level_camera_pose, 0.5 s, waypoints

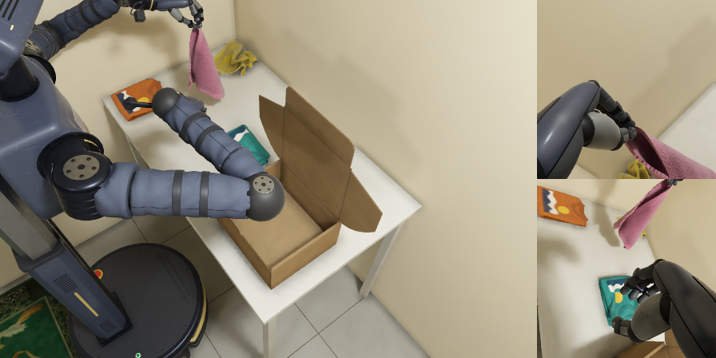R -227 872 801, 0 100 0, 10 0 99, 35, tips 15 22 124, 21 72 126, 4 72 125, -13 73 122, -28 75 109. L -217 782 1142, 45 88 12, -85 47 -24, 0, tips 14 -39 125, 17 -51 125, 4 -52 127, -13 -47 122, -28 -49 109. Base. Camera 1933, 0 81 59, 100 0 0
R443718450500600500510500599035t500500500i500500500m500500500r500500500l500500500 L446695535545588512415547476000t500500500i500500500m500500500r500500500l500500500 B500500500

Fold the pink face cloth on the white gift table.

Ri500499499 Lt504474489i502515494m501509495r500499500l500499500
